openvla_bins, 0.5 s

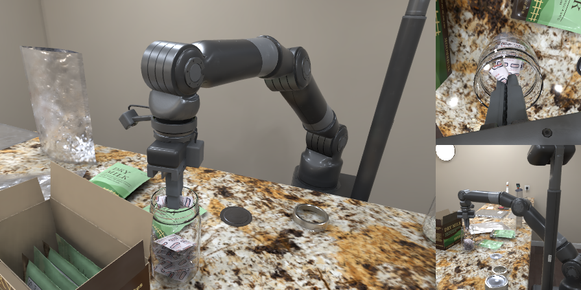R -75 96 493, -6 91 40, 19 -39 90, 2. Camera 453, 6 -92 -40

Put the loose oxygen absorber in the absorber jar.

126 154 139 128 128 128 83
